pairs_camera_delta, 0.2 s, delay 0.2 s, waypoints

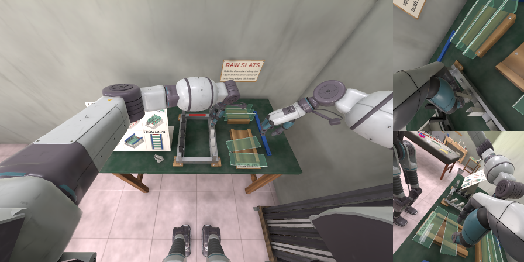R 355 9 640, -3 59 81, -100 -5 0, 17, tips 21 32 153, 23 84 155, 9 54 93. L 99 -54 825, -35 81 47, 0 50 -87, 0, tips 23 -41 153, 25 -69 155, 9 -56 79. Base. Head 0 54. Camera 728, 0 -58 -81

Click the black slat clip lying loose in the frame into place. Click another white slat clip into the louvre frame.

R: position x=+0 y=-1 z=+1 rotation rx=-0.4 ry=+0.1 rz=-0.3 grip=+1 thumb thumb_x=+0 thumb_y=+0 thumb_z=+0 index index_x=+0 index_y=+0 index_z=+0 middle middle_x=+0 middle_y=+0 middle_z=+0 | L: position x=-1 y=-1 z=+1 rotation rx=+0.0 ry=+0.4 rz=+0.1 grip=-1 thumb thumb_x=+4 thumb_y=-21 thumb_z=-7 index index_x=+3 index_y=+19 index_z=-8 middle middle_x=+0 middle_y=+0 middle_z=+0 | base forward=+0 left=+0 turn_left=+0.0
